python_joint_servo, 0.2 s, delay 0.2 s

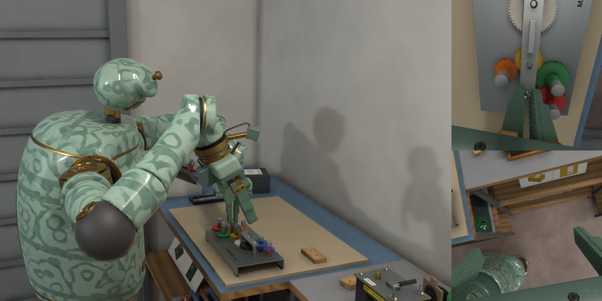R joints 111 75 -61 131 145 -121 80, 399 -293 316, 39 14 -91, 34 -94 0, 110. L joints 111 53 -109 128 116 -93 22, 397 213 93, 0 0 -100, -98 -18 0, 8. Torso joints 274. Base. Camera 363 -1293 680, 1 97 -24, 100 -1 0
right.servo_j([1.932, 1.310, -1.071, 2.288, 2.524, -2.114, 1.403])
right.gripper.move(0.110)
left.servo_j([1.942, 0.931, -1.910, 2.235, 2.032, -1.617, 0.382])
left.gripper.move(0.008)
torso.move(0.274)
base.move(0.000, 0.000, 0.000)

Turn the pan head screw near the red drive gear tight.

right.servo_j([1.931, 1.310, -1.071, 2.288, 2.522, -2.113, 1.403])
left.servo_j([1.835, 0.947, -1.788, 2.233, 2.040, -1.707, -0.488])
left.gripper.move(0.000)
